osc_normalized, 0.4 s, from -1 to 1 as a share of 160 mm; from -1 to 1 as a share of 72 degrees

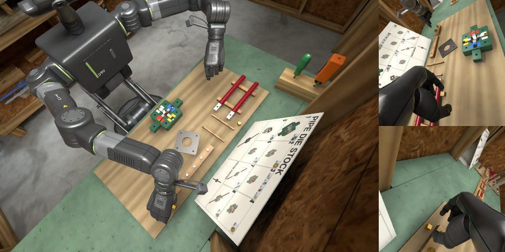R 725 -255 88, 0 0 -100, 30 -95 0, 22, tips 15 21 124, 15 73 125, 6 43 74, -10 40 66, -21 39 59. L 505 250 129, 0 0 -100, -50 86 0, 21, tips 15 -22 124, 15 -73 126, 6 -43 74, -10 -40 66, -22 -39 59. Base. Camera 819 -164 742, -33 25 -91, 76 64 -10

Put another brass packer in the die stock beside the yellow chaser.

[0.002, -0.004, -0.048, 0.000, 0.001, -0.008, 0.67, 0.001, 0.031, 0.000, 0.001, -0.032, 0.000, 0.000, 0.000, 0.000, 0.000, 0.000, 0.000, 0.000, 0.000, 0.000, 0.000, 0.000, 0.000, 0.000, 0.000, 0.000, 0.56, 0.000, 0.000, 0.000, 0.000, 0.000, 0.000, 0.000, 0.000, 0.000, 0.000, 0.000, 0.000, 0.000, 0.000, 0.000, 0.000, 0.000, 0.000]
